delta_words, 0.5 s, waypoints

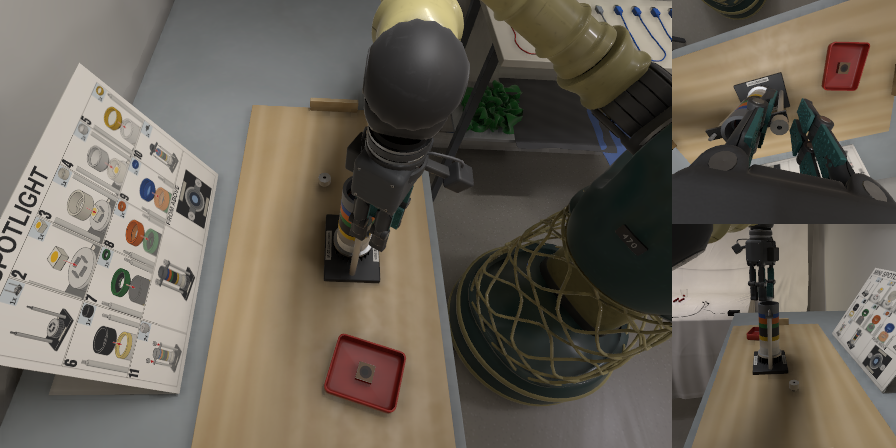R 77 443 272, 0 100 -1, -54 -1 -84, 30. Camera 655, 4 85 52, 100 -5 0

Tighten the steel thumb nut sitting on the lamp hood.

R left 16 near 9 cw 57 close 13
